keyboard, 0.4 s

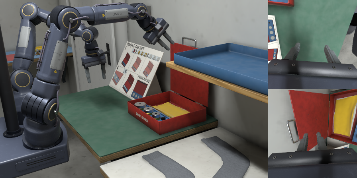R 137 313 1495, 60 73 33, -64 69 -34, 24. L -218 487 1624, 4 100 2, -88 5 -47, 70. Base. Camera 1514, -2 32 95, 100 6 0

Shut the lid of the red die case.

R> d46 r35 w41 i4 l8 L> a46 r5 w10 k1 j2
